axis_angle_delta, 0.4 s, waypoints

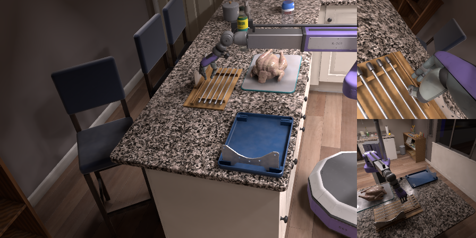R 767 415 121, 3 1 -100, 77 63 3, 17, tips 15 31 122, 21 63 123, 4 64 123, -13 64 119, -28 66 108. Base. Camera -232 1699 1072, 57 -57 -59, -78 -61 -16

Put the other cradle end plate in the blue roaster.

position: 12.8 -10.8 -0.3; rotation: -0.01 0.08 -1.00 21.1; gripper: 1.7; thumb: 0.0 0.0 0.0; index: 0.0 0.0 0.0; middle: 0.0 0.0 0.0; ring: 0.0 0.0 0.0; little: 0.0 0.0 0.0
